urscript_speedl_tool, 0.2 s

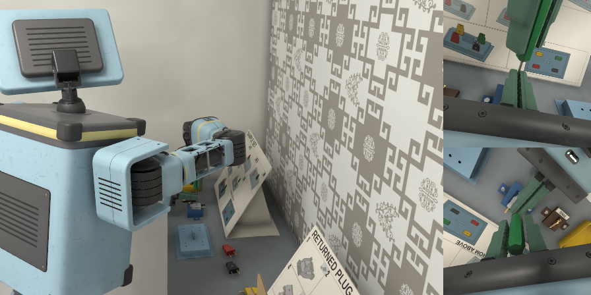R -93 679 1440, 0 100 0, -84 0 54, 26. L -99 738 1438, 97 20 12, 12 0 -99, 3. Base. Camera 812, 0 35 94, 100 -1 0

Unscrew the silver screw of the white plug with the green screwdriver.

speedl(in_tool([-0.001, 0.000, -0.002, 0.00, 0.02, 1.93]), a=5) # right
rq_move(196) # right
speedl(in_tool([0.000, 0.000, 0.000, 0.00, 0.00, 0.00]), a=5) # left
rq_move(242) # left
set_base([0.000, 0.000, 0.00])
